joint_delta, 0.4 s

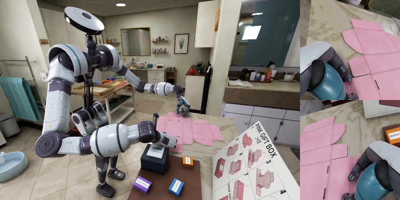R joints 38 40 -29 98 68 -62 48, 677 -148 34, -23 73 -64, 93 -1 -36, 16, tips 21 33 153, 23 83 155, 9 54 93. L joints 35 40 -19 88 79 -65 31, 697 247 24, -24 -76 -61, -94 3 33, 15, tips 21 -32 153, 23 -82 154, 8 -54 93. Torso joints 537. Base. Camera 835 -812 585, -34 86 -38, 93 36 -3

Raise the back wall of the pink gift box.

R578477465458475451470499t500500500i500499499 L478503510536447537593501t500500500i498498500m500501500 B500500500
